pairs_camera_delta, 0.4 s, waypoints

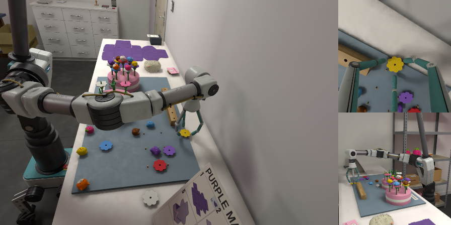R 78 89 900, -10 78 62, 16 63 -76, 61, tips 0 -37 199, 32 18 200, -32 18 200. Base. Camera 652, 11 -78 -62

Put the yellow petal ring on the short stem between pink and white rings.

position x=-2 y=+9 z=+7 rotation rx=+0.1 ry=-0.2 rz=-0.1 grip=+1 thumb thumb_x=+0 thumb_y=+0 thumb_z=+0 index index_x=+0 index_y=+0 index_z=+0 middle middle_x=+0 middle_y=+0 middle_z=+0 | base forward=+0 left=+0 turn_left=+0.0
